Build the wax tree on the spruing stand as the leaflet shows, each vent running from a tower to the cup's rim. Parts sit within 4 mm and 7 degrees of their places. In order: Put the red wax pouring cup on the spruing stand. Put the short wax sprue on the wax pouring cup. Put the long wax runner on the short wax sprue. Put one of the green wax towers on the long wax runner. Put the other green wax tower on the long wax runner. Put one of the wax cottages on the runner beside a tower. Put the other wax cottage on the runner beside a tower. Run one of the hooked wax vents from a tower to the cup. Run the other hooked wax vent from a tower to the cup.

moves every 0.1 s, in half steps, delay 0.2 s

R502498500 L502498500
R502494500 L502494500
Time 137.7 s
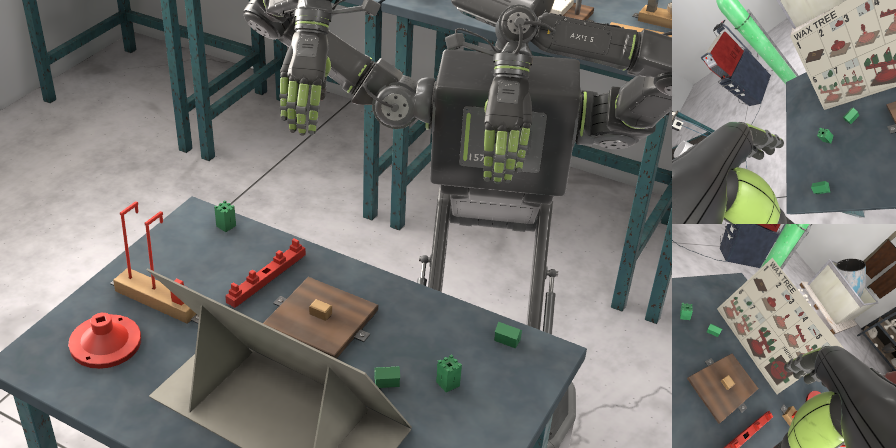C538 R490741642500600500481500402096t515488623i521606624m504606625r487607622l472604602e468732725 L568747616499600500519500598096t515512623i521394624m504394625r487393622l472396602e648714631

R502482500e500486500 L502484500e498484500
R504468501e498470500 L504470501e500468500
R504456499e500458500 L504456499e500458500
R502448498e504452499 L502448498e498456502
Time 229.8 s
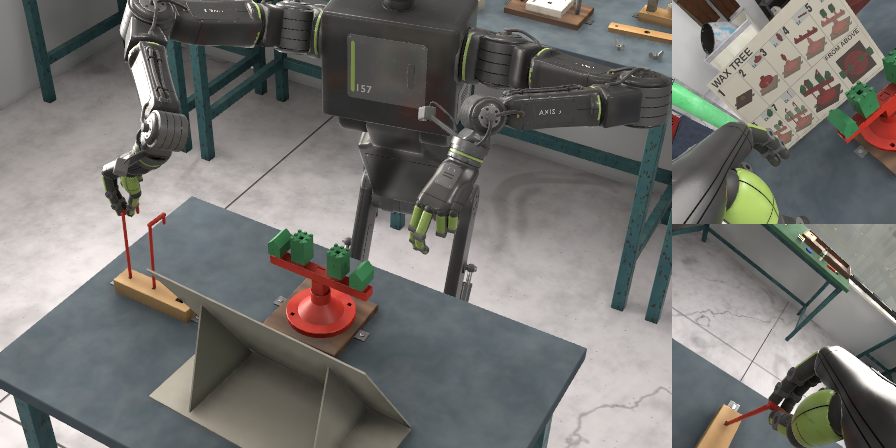C538 R401786631497600498415498552001t515538624i523554626m507554625r491540562l479540556e411720692 L542772594500600500564500577062t515492625i524414625m506415626r490460566l479461560e633728630

R502470500
R502460500r500501497l500501498
R500456500e508476502
R500460500e508478500
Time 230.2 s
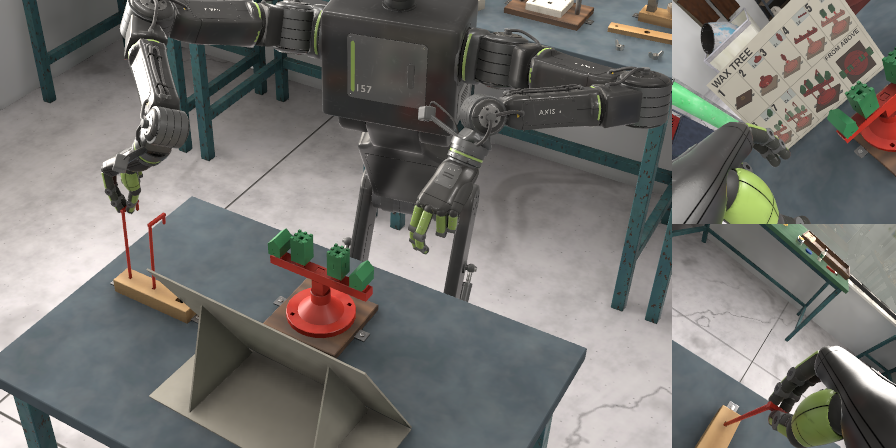C538 R402783631496600498415498552001t515538624i523554626m507554625r490540559l479540554e411718692 L542772594500600500564500577062t515492625i524414625m506415626r490460566l479461560e633728630

R500470502r500501498l500501498
R500484502
hold
Rr499502499
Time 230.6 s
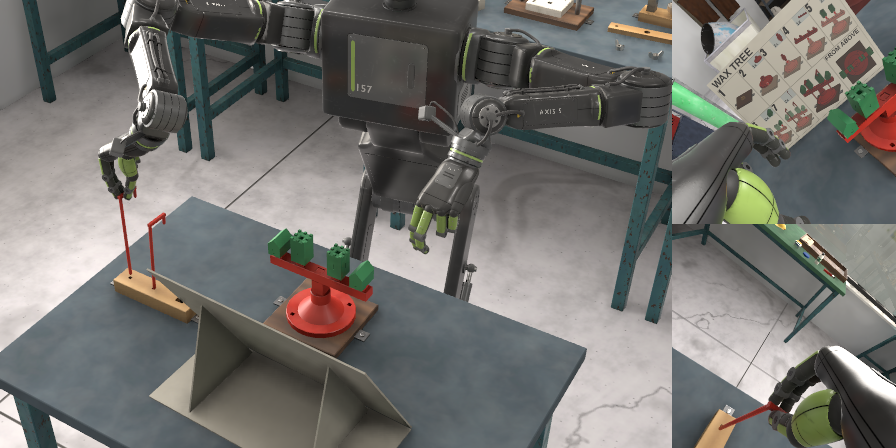C538 R401775630497600498415498552001t515538624i523554626m507554625r490541557l478541552e412715693 L542772594500600500564500577062t515492625i524414625m506415626r490460566l479461560e633728630

hold
R503498505t502516494i498492497m499492496
R511494508500494500500t501514496i499493498m499494497
R520488512500484500500t501512496i499494498
R531482518500474500500t501510497i499494498m499495498
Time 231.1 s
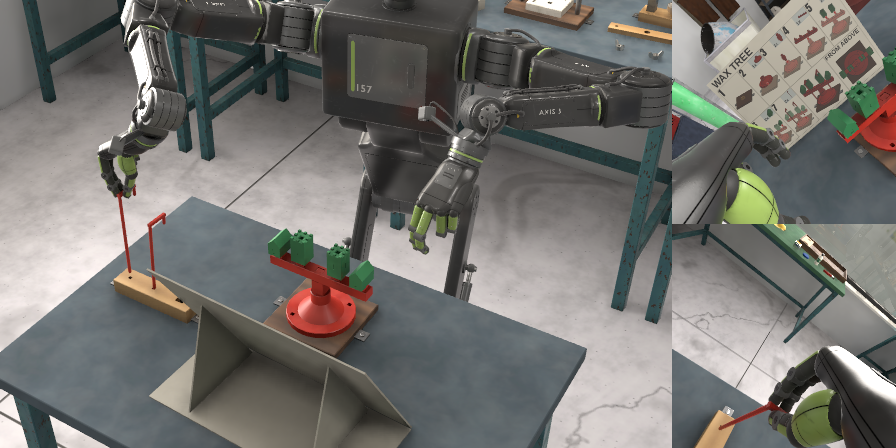C538 R402775630497600498415498552001t515538624i523554626m507554625r490543556l478542551e412715694 L542772594500600500564500577062t515492625i524414625m506415626r490460566l479461560e633728630

R542478526500464500500i499495498
R553472533500454500500t501509497m499496498
R558470538500448500500
R560468538502444500500t501508497i499496498r500500501e488488551
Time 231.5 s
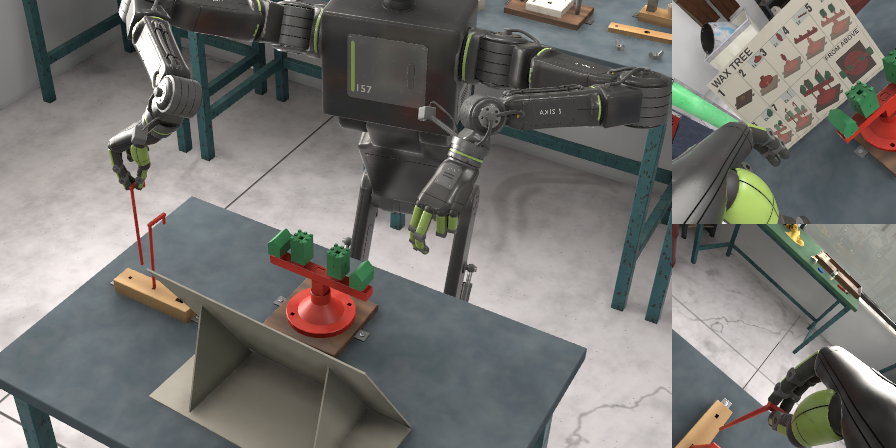C538 R411771635497600497404498527002t515537625i524554626m507554626r490543556l478542551e410713701 L542772594500600500564500577062t515492625i524414625m506415626r490460566l479461560e633728631

R562468539502444500500e493486547
R563470535500444500500l501500501
R564474529500444500500t501508498i499496499
R564482519502444500500
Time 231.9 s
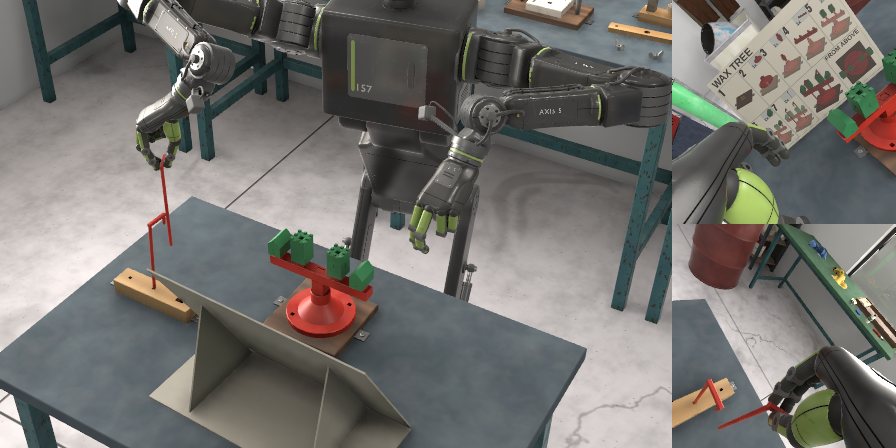C538 R424764643498600496401497485002t515537624i524554625m506554625r490543557l478542551e407711713 L542772594500600500564500577062t515492625i524414625m506415626r490460566l479461560e633728630

R564488508502446500500m500497499r500499501
R565494499500446500500l500499500
R567500489500444500500e503494496
R569506481502444498500m500496498e507492487
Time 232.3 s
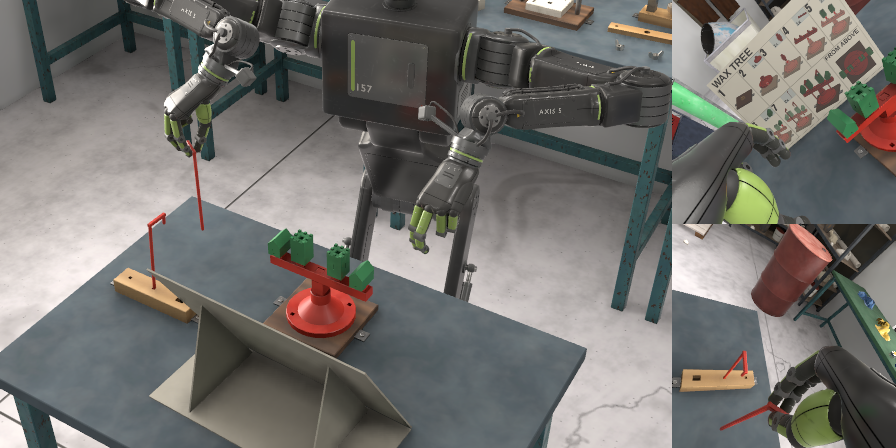C538 R438761645498600496416496446002t515537625i524554626m506555626r490542558l479542552e407711716 L542772594500600500564500577062t515492625i524414625m506415626r490460566l479461560e633728630

R570508475500444498500
R570510473500444500500
R571510471500444500500
R571510471500446498500
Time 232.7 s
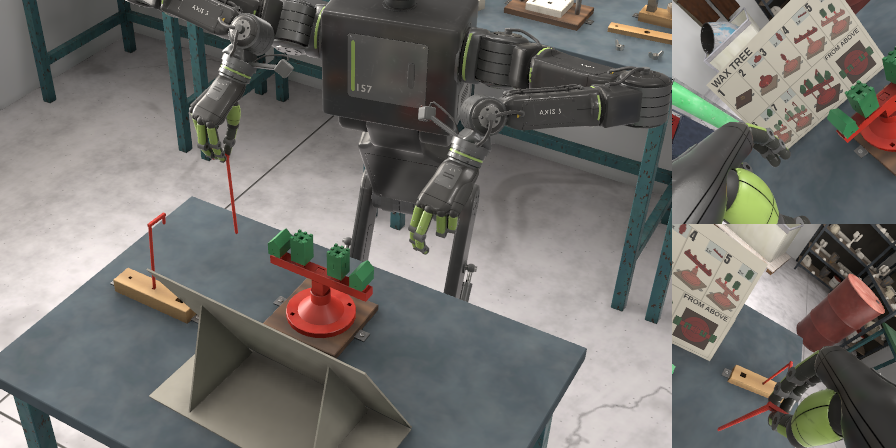C538 R451763640499600497441497419002t515537625i524554626m507554626r490542558l478541552e408710712 L542772594500600500564500577062t515492625i524414625m506415626r490460566l479461560e633728630

R569510471500446498500e508500467
R569510471498444500500e511500465
R571512471498444500500e512504462
R571512471500444498500e513508456
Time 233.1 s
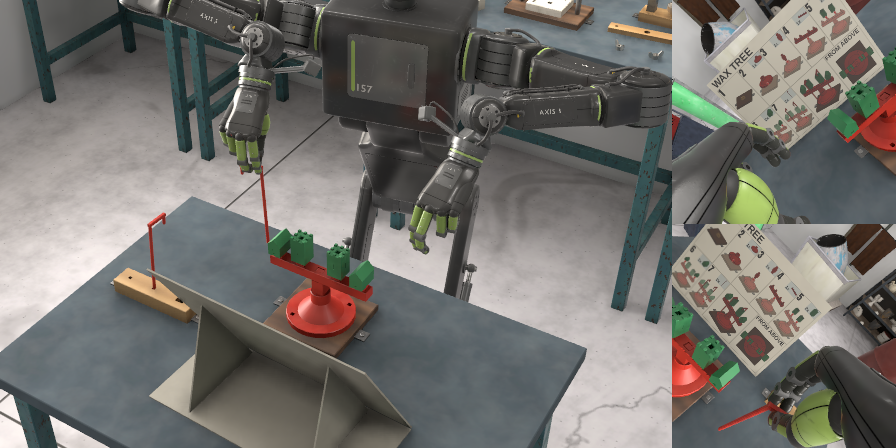C538 R466766634500600498479498402002t515537625i524554626m507554626r490542558l478541552e410710704 L542772594500600500564500577062t515492625i524414625m506415626r490460566l479461560e633728630

R569512471500444498500e515510454
R569510469500444498500
R569510469500444500500
R569510469498444500500
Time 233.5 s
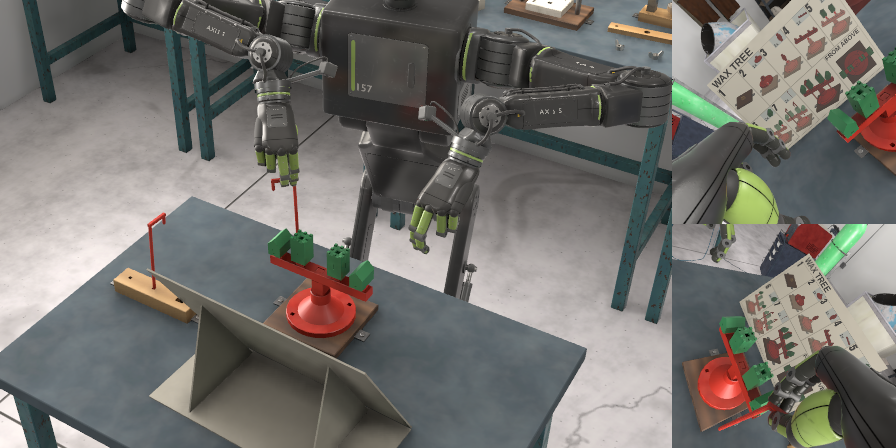C538 R483769626500600499526499403002t515537625i524554626m507554626r490542558l478541552e413711694 L542772594500600500564500577062t515492625i524414625m506415626r490460566l479461560e633728630

R569510471498446498500
R569512473500446498500
R569510473500446500500e541522437
R564510474500448500500
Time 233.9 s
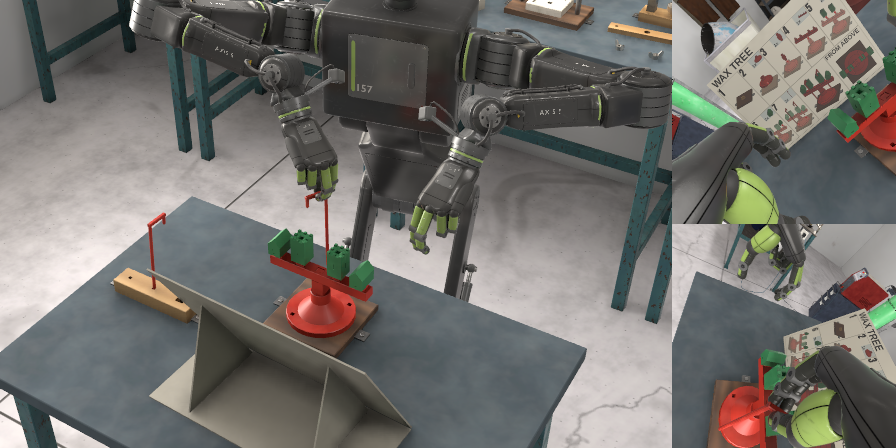C538 R497771620501600499559499419002t515537625i524554626m507554626r490542558l478541552e420716681 L542772594500600500564500577062t515492625i524414625m506415626r490460566l479461560e633728630

R552510473500454500500
R523516464498470498500
R492518456498484498500
R477516459
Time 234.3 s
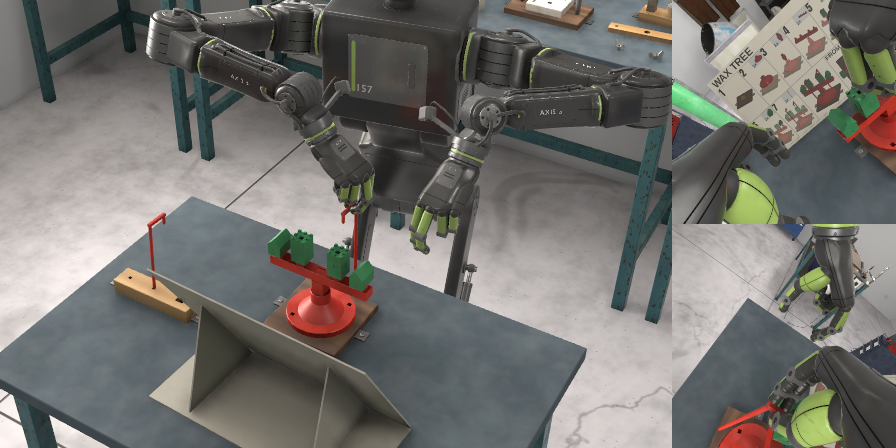C538 R510775612500600500584500446002t515537625i524554626m507554626r490542558l478541552e428722670 L542772593500600500564500577062t515492625i524414625m506415626r490460566l479461560e633728630

R479510469
R489502486
R496498497
hold
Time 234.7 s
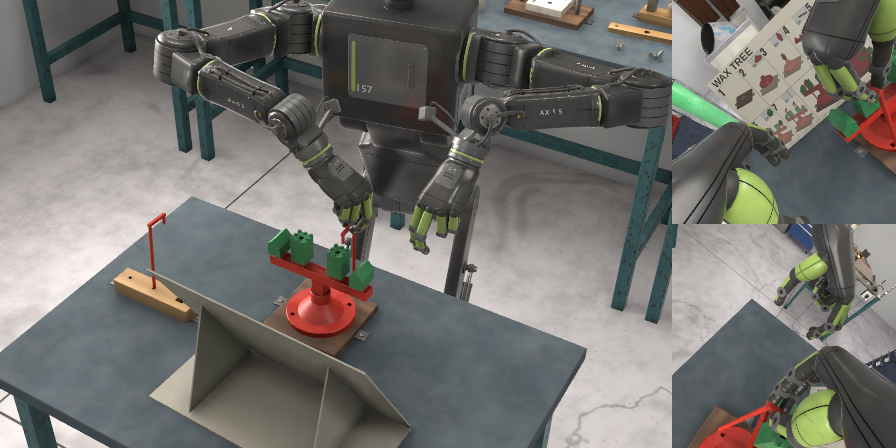C538 R506778605501600501586499448002t515537625i524554626m507554626r490542558l478541552e429727668 L542772593500600500564500577062t515492625i524414625m506415626r490460566l479461560e633728630

hold
hold
hold
R495498503
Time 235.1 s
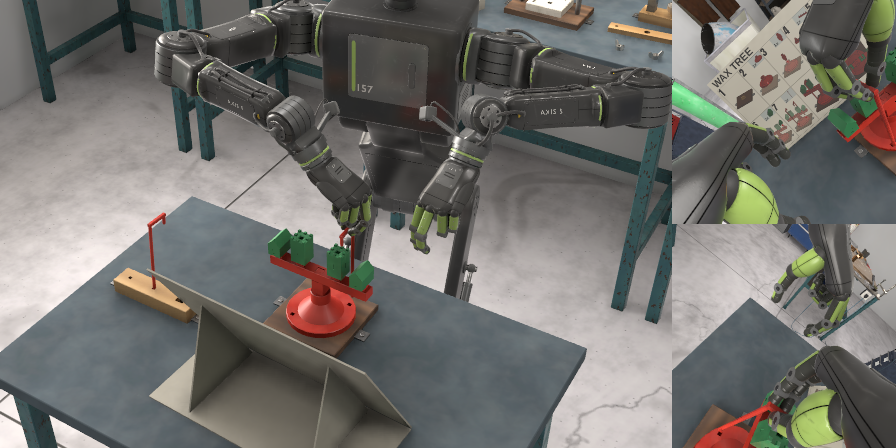C538 R506778605501600500586500448002t515537625i524554626m507554626r490542558l478541552e429727667 L542772594500600500564500577062t515492625i524414625m506415626r490460566l479461560e633728631

R495498503
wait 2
R497502504498500502500
R497504504496502501500
R497506506496502499500e497496504
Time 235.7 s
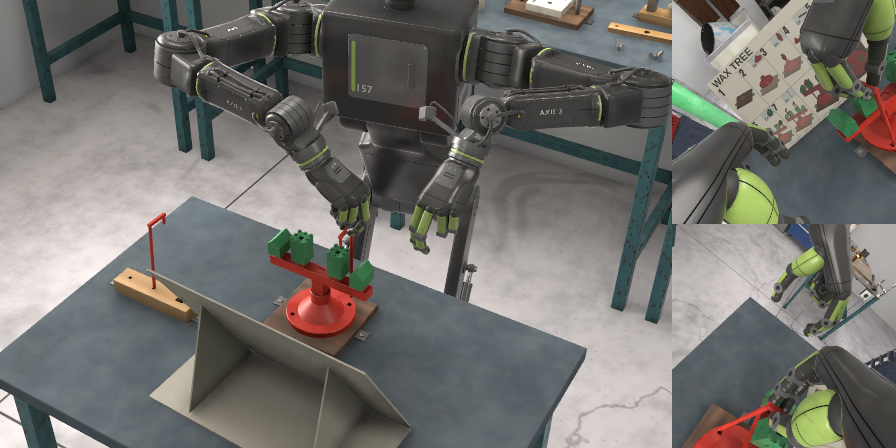C538 R506778605500600500586500448002t515537625i524554626m507554626r490542558l478541552e428727668 L542772594500600500564500577062t515492625i524414625m506415626r490460566l479461560e633728631

R495506505496502499500
R495504503
hold
hold
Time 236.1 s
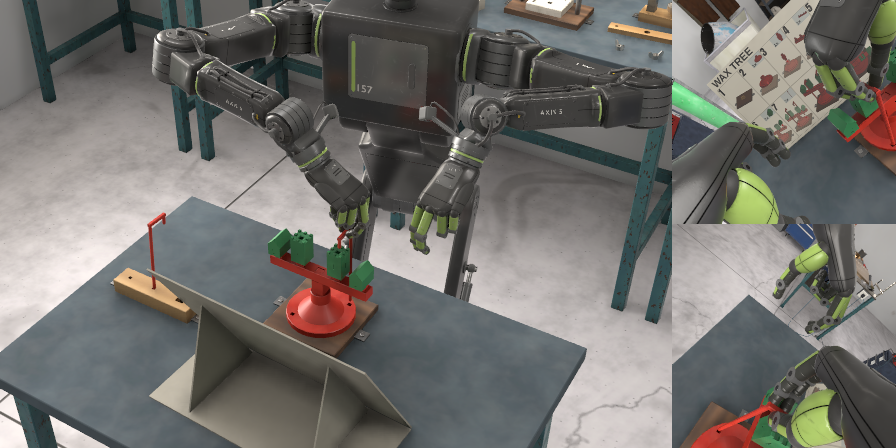C538 R505780605500600497585498447002t515537625i524554626m507554626r490542558l478541552e427727669 L542772594500600500564500577062t515492625i524414625m506415626r490460566l479461560e633728631

hold
R499498504
hold
R499498504
R499498504
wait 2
R500498502
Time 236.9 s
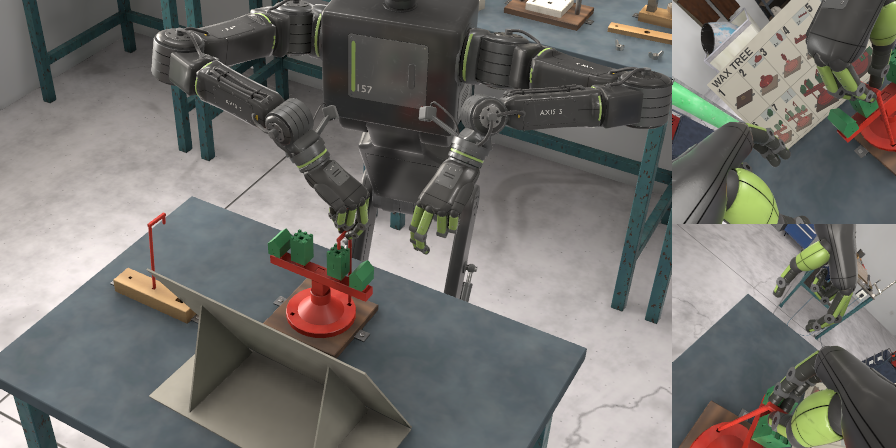C538 R505780605500600497585498447002t515537625i524554626m507554626r490542558l478541552e427727669 L542772593500600500564500577062t515492625i524414625m506415626r490460566l479461560e633728631

R500500502
R500502502
R500504502
R499504504
R499504504t502508498m499496498l501500501
hold
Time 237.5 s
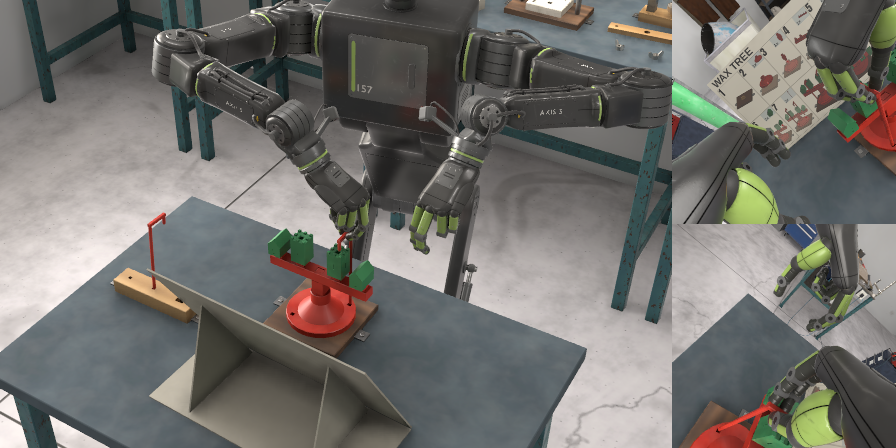C538 R505781605500600497585498447002t515537625i524554626m507554626r490542558l478541552e428727668 L542772593500600500564500577062t515492625i524414625m506415626r490460566l479461560e633728631

hold
hold
hold
R499500504
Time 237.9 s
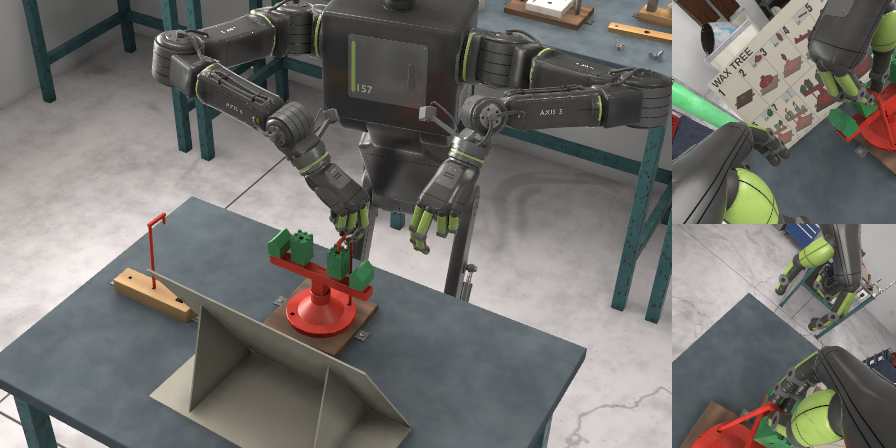C538 R505781605500600497585498447002t516537625i524554626m506554626r490542558l479541553e428728668 L542772593500600500564500577062t515492625i524414625m506415626r490460566l479461560e633728631

R499502504
R497504504
R498504502
R500504502
hold
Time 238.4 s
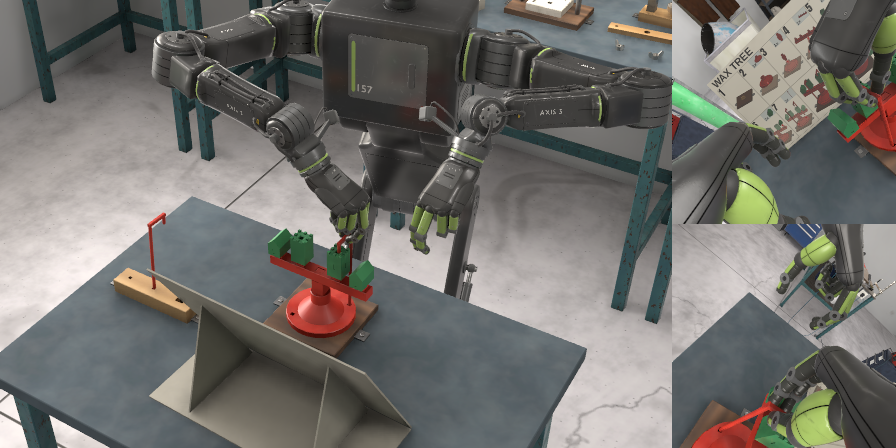C538 R505783605500600497585498447002t516537625i524554626m506554626r490542558l479541553e427728668 L542772593500600500564500577062t515492625i524414625m506415626r490460566l479461560e633728631

hold
hold
Rt500504499i499498499m500498499
R502496502t501500500i500499500m500499500
R504496503t500498500i500502500m500502500
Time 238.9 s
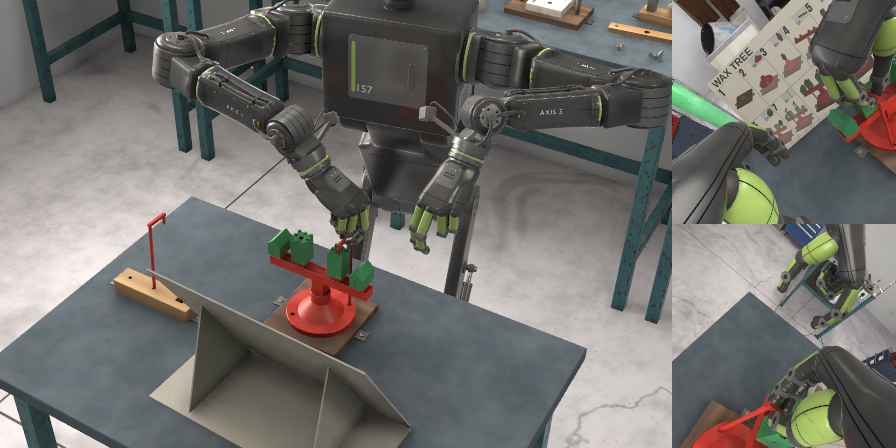C538 R505783605500600497585498447003t516537625i524555626m506554626r490542558l479541553e428728668 L542772593500600500564500577062t515492625i524414625m506415626r490460566l479461560e633728631

R502494502t500496500i500504500m500505500
R499492504t500490499i500511500m500511499r500500502l500500502
R499488504t499483499i500519500m500516500r500498503l500498503
R499478504t499488500i500515500m500514500r500497504l501498503
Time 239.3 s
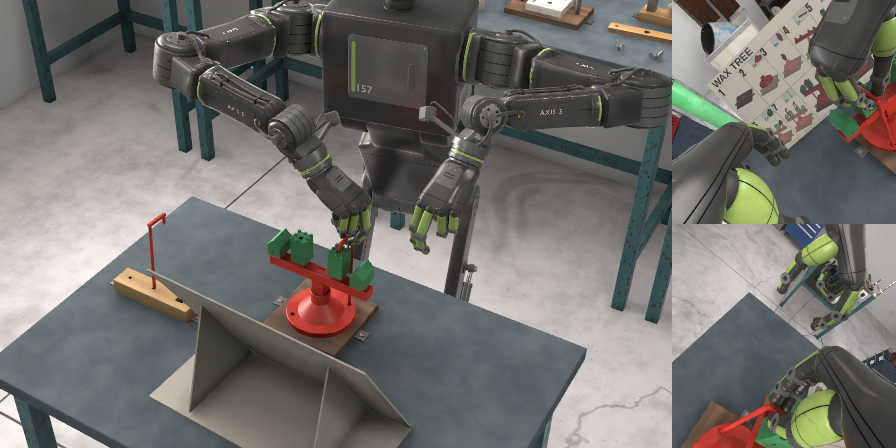C538 R506782605500600497585498447009t516534625i524557626m506558626r490542558l479541553e428728668 L542772593500600500564500577062t515492625i524414625m506415626r490460566l479461560e633728631

R493464505i500508499r500498504l501499503
R468460508t500499500r500499503
R440466515r500500502l500500502e467488534
R413482520500500502500r500500502l500500502
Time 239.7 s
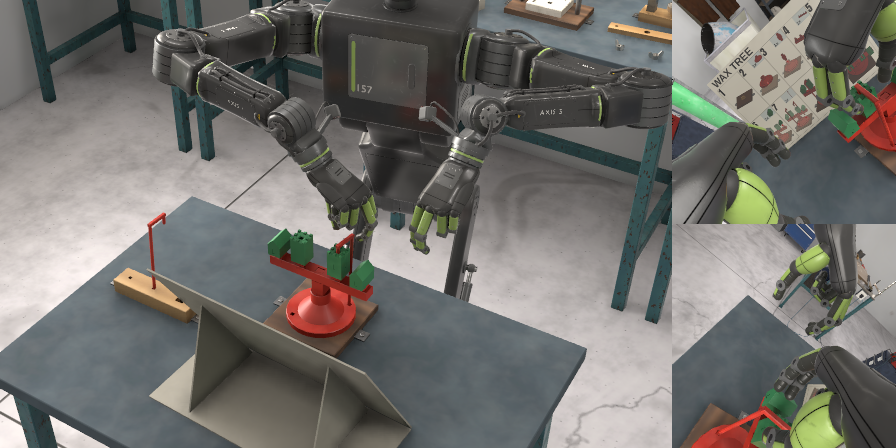C538 R505777605500600497585498447038t515520625i524574625m506573625r490539563l479539557e426726670 L542772593500600500564500577062t515492625i524414625m506415626r490460566l479461560e633728631

R398496521
R393506524502500502500r500501501
R393506524r500501501l500500501
R394506522502500502500e460514557
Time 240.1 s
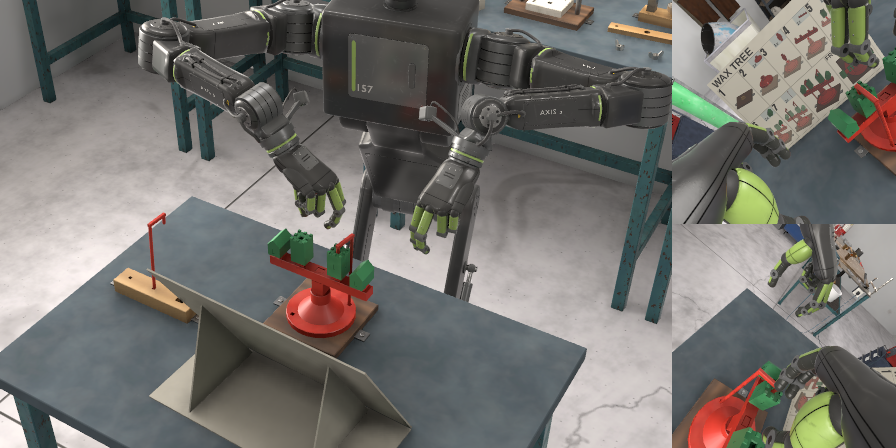C538 R483775610499600497585499447038t515520624i524574625m506574625r490540565l479539559e415728682 L542772594500600500564500577062t515492625i524414625m506415626r490460566l479461560e633728630

R394506520
R396504520501500504500
R394506522
R394506522e479512547
